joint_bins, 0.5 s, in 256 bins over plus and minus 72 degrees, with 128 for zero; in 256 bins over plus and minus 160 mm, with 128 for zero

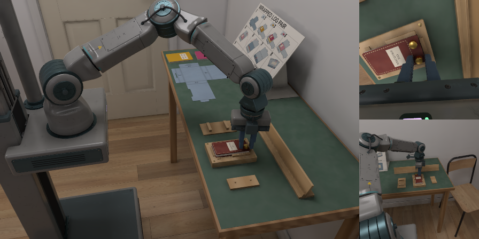R joints -16 64 -65 86 -119 -70 -134, 607 -210 52, 1 0 -100, 97 -26 1, 21. Torso joints 475. Base. Camera 252 -886 715, 16 78 -61, 98 -20 0

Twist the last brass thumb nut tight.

128 127 130 128 126 130 107 49 128 128 128 128
